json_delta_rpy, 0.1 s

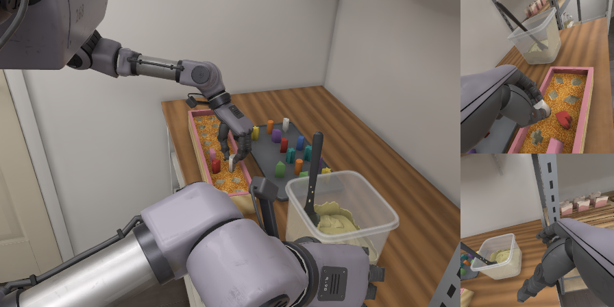R 393 -232 297, 4 73 -68, 99 -12 -7, 96, tips 15 -12 123, 26 105 124, 5 106 125, -16 106 122, -40 102 103. L 303 287 94, -5 -15 -99, -84 54 -4, 10, tips 15 -32 124, 21 -58 125, 5 -55 126, -12 -43 55, -28 -40 51. Base. Camera 255 -588 698, 4 83 -56, 100 -3 3

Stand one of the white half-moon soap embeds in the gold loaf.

{"left": {"position": {"x": 0.0, "y": -0.1, "z": -2.4}, "grip": 0.00}}
